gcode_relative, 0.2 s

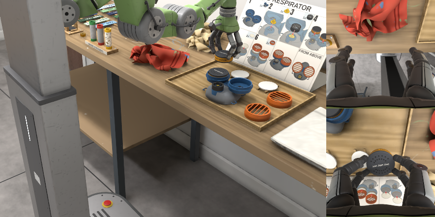R 595 -75 90, 1 0 -100, -7 100 0, 55, tips 19 -36 146, 18 36 146, -18 35 147, -18 -35 147. L 357 154 146, 0 0 -100, 0 -100 0, 126, tips 18 74 147, 18 -74 147, -18 -74 147, -18 74 147. Base. Camera -506 -1108 716, 53 68 -51, 79 -61 0

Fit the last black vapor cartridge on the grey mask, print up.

T1 G91 G1 X-26.3 Y-42.2 Z17.8 A0.0 B0.0 C0.0 S40.5
T2 G91 G1 X-0.3 Y-0.1 Z0.1
